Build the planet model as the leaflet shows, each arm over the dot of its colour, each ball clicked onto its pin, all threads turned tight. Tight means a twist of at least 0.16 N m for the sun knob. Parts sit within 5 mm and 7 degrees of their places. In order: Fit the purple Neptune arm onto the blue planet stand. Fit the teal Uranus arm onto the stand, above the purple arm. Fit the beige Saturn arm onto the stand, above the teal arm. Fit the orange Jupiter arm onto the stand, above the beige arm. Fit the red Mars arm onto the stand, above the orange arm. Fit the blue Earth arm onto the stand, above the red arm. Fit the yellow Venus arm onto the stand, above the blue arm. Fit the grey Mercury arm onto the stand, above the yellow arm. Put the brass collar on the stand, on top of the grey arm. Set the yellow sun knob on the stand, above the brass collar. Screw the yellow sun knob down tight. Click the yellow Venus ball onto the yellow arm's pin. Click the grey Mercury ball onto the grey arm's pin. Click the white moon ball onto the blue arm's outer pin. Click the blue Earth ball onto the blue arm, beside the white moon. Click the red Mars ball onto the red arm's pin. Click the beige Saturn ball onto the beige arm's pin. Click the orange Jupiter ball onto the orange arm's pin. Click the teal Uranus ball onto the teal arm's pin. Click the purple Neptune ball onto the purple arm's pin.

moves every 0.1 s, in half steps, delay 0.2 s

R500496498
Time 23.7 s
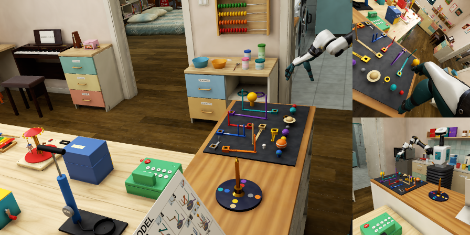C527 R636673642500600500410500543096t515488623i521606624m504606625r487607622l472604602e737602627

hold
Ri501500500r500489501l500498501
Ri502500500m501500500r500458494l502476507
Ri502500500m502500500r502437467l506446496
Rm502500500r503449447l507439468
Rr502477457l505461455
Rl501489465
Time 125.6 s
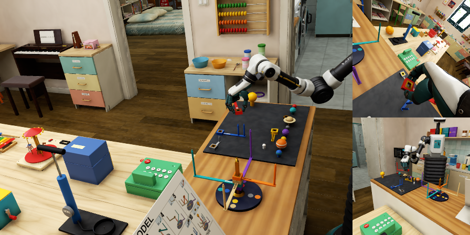C527 R548676582499600490400499506026t515525624i523566625m506567625r490542556l478542551e642668589

R476488441502548500500
R481490450502538500500
R486492463502528500500
R492494476500518500500
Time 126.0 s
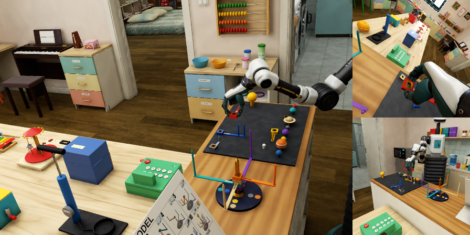C527 R542673568496600492410500544026t515525624i523566625m506567625r490542556l478542551e636663566

R499496486500510500500
hold
hold
hold
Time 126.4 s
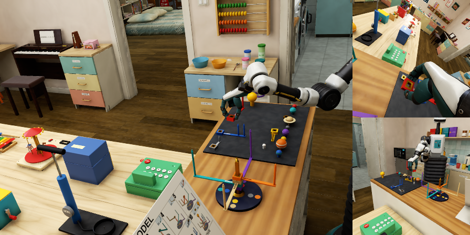C527 R539673563494600493418500557026t515525624i523566625m506567625r490542556l478542551e634660559

B502504503
B506515512
R501496494 B512529524
B517541534
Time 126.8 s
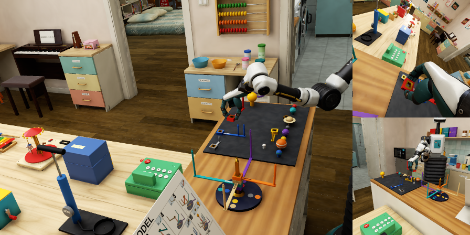C527 R539673562494600493418500557026t515525624i523566625m506567625r490542556l478542551e634659557

B519548539
B519549539
B518544535
B513531526
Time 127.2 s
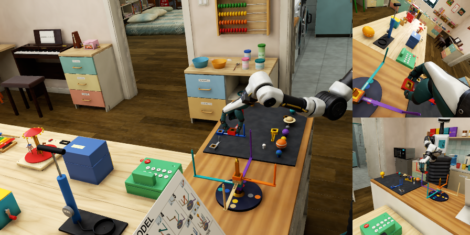C527 R535673522495600493412500548026t515525624i523566625m506567625r490542556l478542551e630659525

Rt501523493i499488497r500501499 B506515514
hold
hold
hold
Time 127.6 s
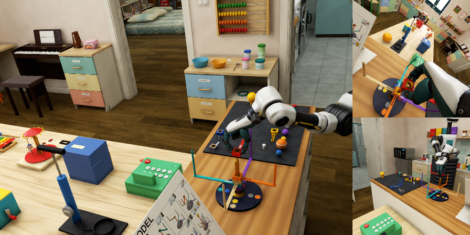C527 R535673498496600493409499542026t515525624i523566625m506567625r490543556l478542551e629660513

hold
hold
hold
hold
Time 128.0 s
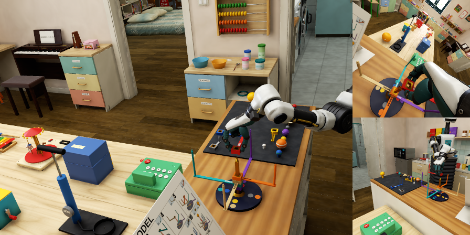C527 R535673502496600492409500542026t514525624i523566625m506567625r490543556l478542551e629659513

hold
hold
hold
R503498496
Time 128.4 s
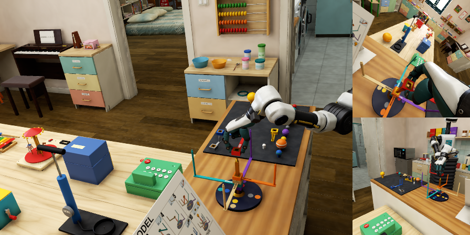C527 R535673501496600492409500542026t514525624i523566625m506567625r490543556l478542551e629659513

R503500496
R502502498
hold
hold
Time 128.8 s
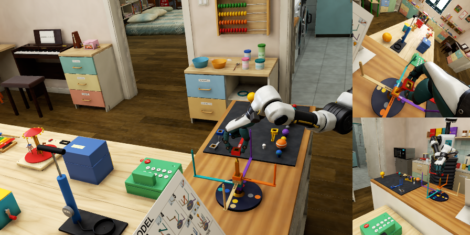C527 R535673501496600492409500542026t514525624i523566625m506567625r490543556l478542551e629659513

hold
R504496499
hold
hold
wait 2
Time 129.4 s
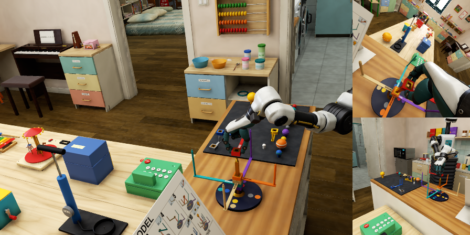C527 R535674501496600492409500542026t514525624i523566625m506567625r490543556l478542551e629660513

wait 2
R502504498500502498500
R501512496500506498500
R501520496t503523493
R502526498
R502530498
